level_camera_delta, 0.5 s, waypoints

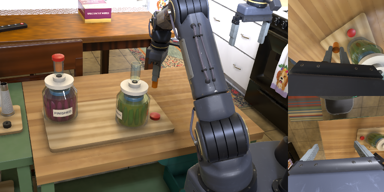R 379 368 1026, 0 100 0, -93 0 -38, 110. L 98 580 1125, -1 100 1, -30 1 -95, 22. Base. Camera 736, 5 51 86, 100 -9 0

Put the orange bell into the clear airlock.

R500500500 L445347426499500499479 B500500500
